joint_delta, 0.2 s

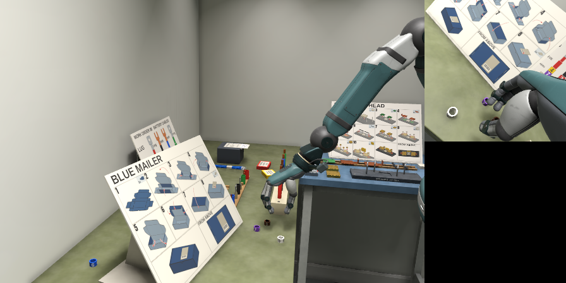R joints -21 22 125 -4 10, 522 201 894, -2 10 -99, 97 23 0, 28, tips 15 25 125, 24 68 126, 7 68 126. Torso joints 592. Base. Camera 303 1157 1339, 40 -88 -25, -91 -41 0

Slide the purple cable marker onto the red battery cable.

R504546425528500501t500500500i500500500m500500500 B500500500
